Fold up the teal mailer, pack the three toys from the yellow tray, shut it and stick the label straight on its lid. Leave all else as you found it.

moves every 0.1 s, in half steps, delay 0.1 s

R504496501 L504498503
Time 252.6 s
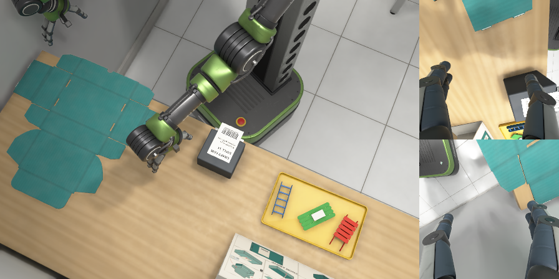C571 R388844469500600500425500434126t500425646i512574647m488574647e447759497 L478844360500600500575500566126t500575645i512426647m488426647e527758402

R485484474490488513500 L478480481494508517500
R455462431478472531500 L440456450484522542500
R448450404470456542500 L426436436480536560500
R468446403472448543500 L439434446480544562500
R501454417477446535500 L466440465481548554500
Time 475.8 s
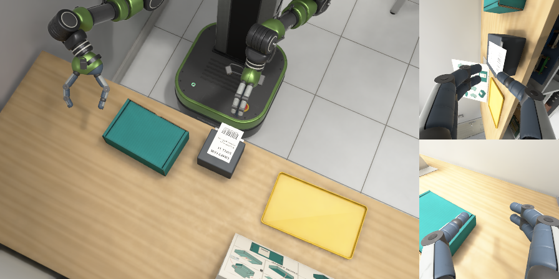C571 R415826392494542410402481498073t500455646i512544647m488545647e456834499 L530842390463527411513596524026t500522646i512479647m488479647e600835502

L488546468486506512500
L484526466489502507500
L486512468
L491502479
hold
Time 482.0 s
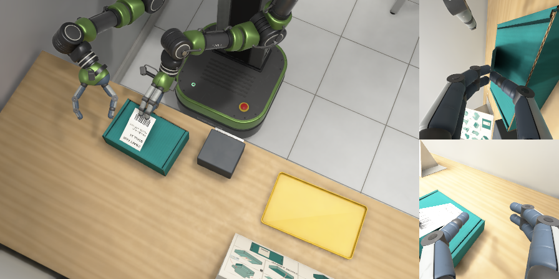C571 R424831383503542409403481488073t500455646i512544647m488545647e457832494 L459839389452532418516595527000t500508645i512495646m488495647e555836464

R546524458500484502500 L503516504530500484500
R546526458500486502500 L505512505526500485500
R543530461500488500500 L504510503522500487500
R543540467500492500500 L504508503515500490500
R540546475500494500500 L502504502511498493500
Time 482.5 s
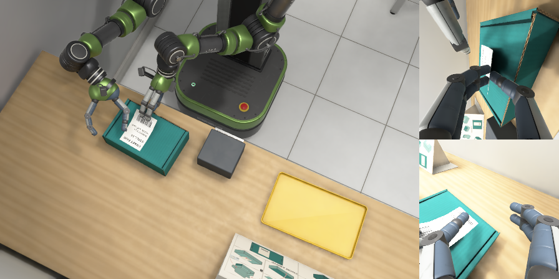C571 R433837374513542410404481477073t500455646i512544647m488545647e457831489 L459843390457552426526585545000t500508645i512495646m488495647e548834459

R530546484
R519540490
R510532497
R504526501 L502498500
R502518502
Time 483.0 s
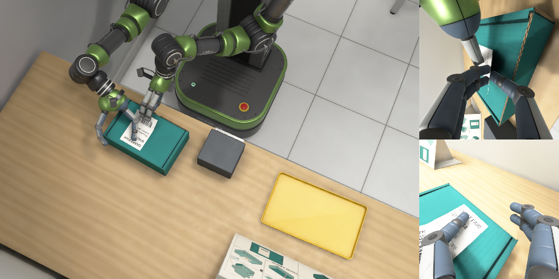C571 R438845371515542410405481476072t500456646i512544647m488545647e459831489 L459844390459556428528583548000t500508645i512495646m488495647e547833459

Rt500498500
hold
Rt500497500
Rt500497500
Rt500497500
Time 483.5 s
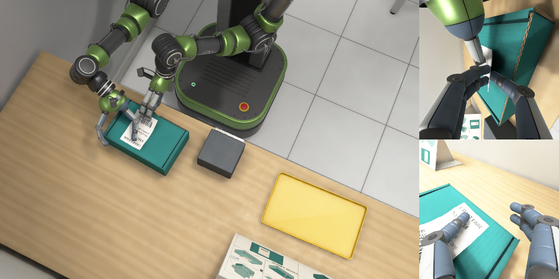C571 R438846371516541410405483476071t500456645i512544647m488545647e459831489 L459844390459556428528583548000t500508645i512495646m488495647e547833458

Rt500496500
R502514502 Lt500497499i500503499m500504499
Lt500499500i500501500m500501500
Rt500496500 Lt500502500i500498500m500498500
Lt500503500i500497500m500497500
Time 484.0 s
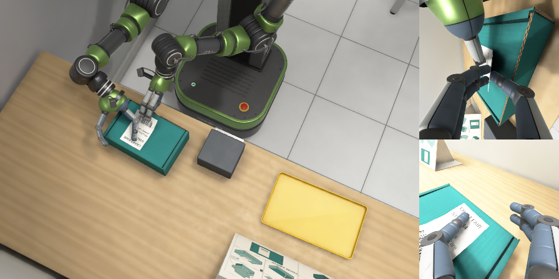C571 R438846371516541410405483476072t500456645i512544647m488545647e459831489 L459844390459556428528583548000t500509645i512495646m488494647e547833458

Rt500495500 Lt500504500i500496500m500496500
Lt500507500i500492500m500492500
Lt500508500
Rt500495501 Lt500508500
hold
